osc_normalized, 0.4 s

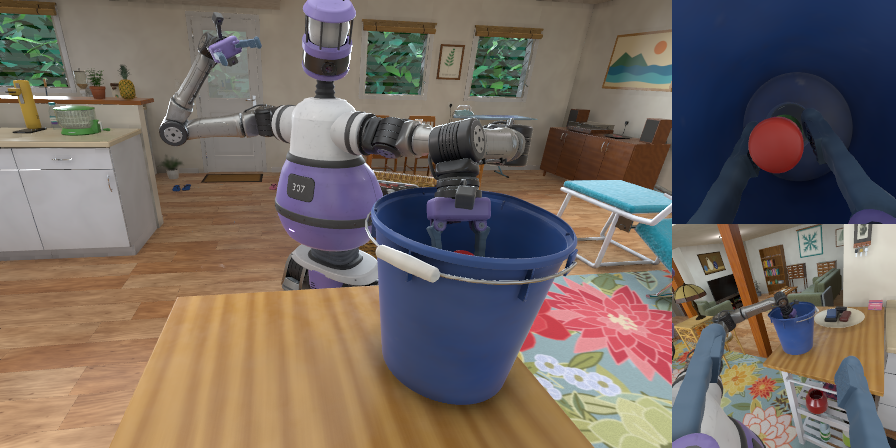R 273 -121 1432, 26 96 -7, 86 -27 -43, 100. L 497 630 1095, 33 28 -90, 63 -77 0, 33. Camera 999 756 1379, -75 -54 -39, -60 80 3

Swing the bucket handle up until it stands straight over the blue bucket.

[0.000, 0.000, 0.000, 0.000, 0.000, 0.000, -1.00, -0.014, -0.012, 0.039, -0.005, 0.006, 0.007, 0.00]
